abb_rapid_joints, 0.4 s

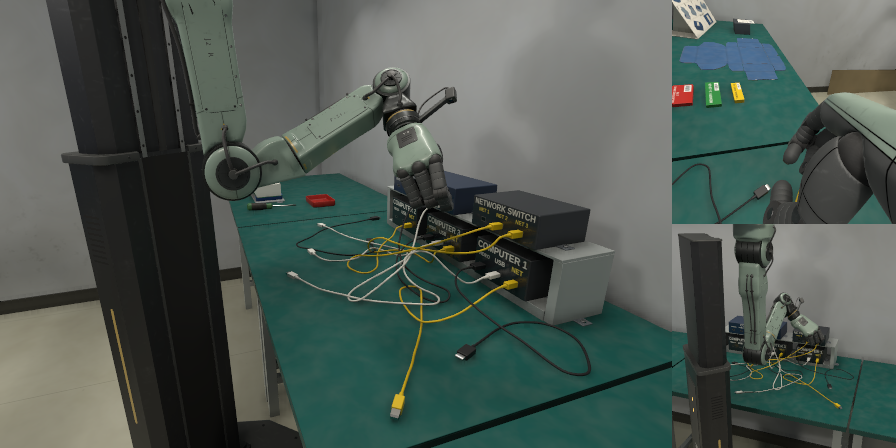R joints -44 -3 122 -49 -112 109, 460 134 1035, 43 9 -90, 20 -98 0, 11, tips 22 35 128, 24 78 131, 8 52 90, -13 48 80. Torso joints 794. Base. Camera 571 -521 1211, -43 85 -30, 90 44 -2
MoveAbsJ [-43.9,-3.1,122.2,-48.6,-112.0,109.2], vmax, fine, tool0;
g_MoveTo 10.9;
Set_thumb [21.8,35.0,128.4];
Set_index [23.7,77.8,130.7];
Set_middle [8.1,52.4,89.7];
Set_ring [-13.4,48.4,79.7];
Set_torso [793.9];
Set_base [0.0,0.0,0.0];

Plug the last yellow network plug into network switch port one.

MoveAbsJ [-36.0,-6.3,116.4,-46.7,-112.4,122.7], vmax, fine, tool0;
g_MoveTo 10.7;
Set_thumb [21.8,35.5,129.2];
Set_middle [7.4,52.1,89.8];
Set_ring [-13.4,48.4,79.8];
